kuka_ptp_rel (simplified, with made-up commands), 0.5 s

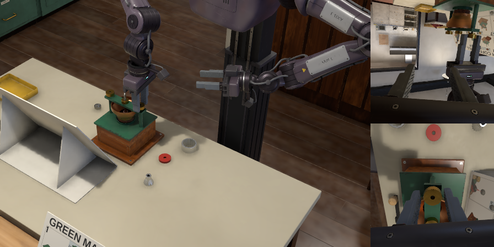R joints 109 8 -124 95 -57 17 -106, 460 -16 180, 0 0 -100, 98 22 0, 35. L joints 49 84 -125 136 31 20 32, 283 81 229, 48 -87 -12, 88 48 0, 53. Torso joints 815. Base. Camera 1402 938 1200, -60 -49 -63, -65 76 3

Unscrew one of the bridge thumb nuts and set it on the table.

R: PTP_REL {A1 -7.09, A2 3.56, A3 8.90, A4 -1.85, A5 -9.07, A6 -5.73, A7 56.65}
L: PTP_REL {A1 -0.03, A2 -0.08, A3 -0.01, A4 -0.07, A5 0.06, A6 0.01, A7 0.00}
